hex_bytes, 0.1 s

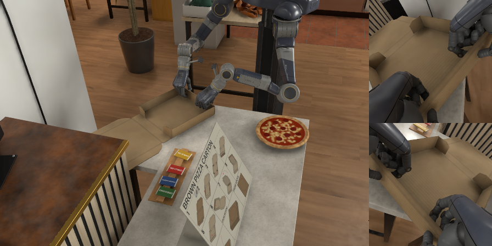R -44 1102 1640, 21 98 -1, -49 10 -87, 2, tips 20 35 106, 22 59 107, 6 46 68, -10 42 58, -21 41 53. L 47 1101 1530, 4 98 21, 95 -10 30, 2, tips 18 -34 106, 19 -57 106, 6 -46 68, -10 -41 59, -22 -40 54. Base. Camera 1121, -3 62 79, 100 5 0

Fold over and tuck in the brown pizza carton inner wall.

8057FC7FE7F08047FEFFF8008008008057F17EA8008008008008008008008008008037FD7F88107F680AFFF7FF7F47FA800800800800800800800800800800800800800800800
